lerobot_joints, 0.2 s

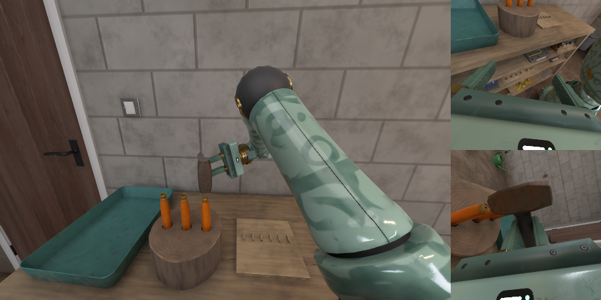R joints 148 13 133 95 31 141 81, 529 -357 285, 43 88 -22, 22 14 97, 25. L joints 52 61 -38 111 144 -74 138, 470 164 147, 1 -91 -42, -100 1 -3, 110. Torso joints 226. Base. Head -48 19. Camera 180 -70 502, 63 -70 -32, -74 -67 0
{"right_j1.pos": 148.2, "right_j2.pos": 12.7, "right_j3.pos": 133.0, "right_j4.pos": 94.6, "right_j5.pos": 30.6, "right_j6.pos": 140.8, "right_j7.pos": 81.3, "right_grip.pos": 23, "left_j1.pos": 52.0, "left_j2.pos": 60.6, "left_j3.pos": -38.2, "left_j4.pos": 111.2, "left_j5.pos": 144.3, "left_j6.pos": -73.7, "left_j7.pos": 138.3, "left_grip.pos": 100, "t1.pos": 225.6, "forward.pos": 0.0, "left.pos": 0.0, "turn_left.pos": 0.0, "pan.pos": -48.1, "tilt.pos": 18.8}

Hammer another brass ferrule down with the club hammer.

{"right_j1.pos": 153.1, "right_j2.pos": 13.9, "right_j3.pos": 132.9, "right_j4.pos": 94.7, "right_j5.pos": 25.2, "right_j6.pos": 145.6, "right_j7.pos": 86.1, "right_grip.pos": 0, "left_j1.pos": 51.8, "left_j2.pos": 60.7, "left_j3.pos": -38.2, "left_j4.pos": 111.2, "left_j5.pos": 144.2, "left_j6.pos": -73.7, "left_j7.pos": 138.2, "left_grip.pos": 100, "t1.pos": 226.3, "forward.pos": -0.3, "left.pos": 0.1, "turn_left.pos": 0.0, "pan.pos": -48.0, "tilt.pos": 18.9}
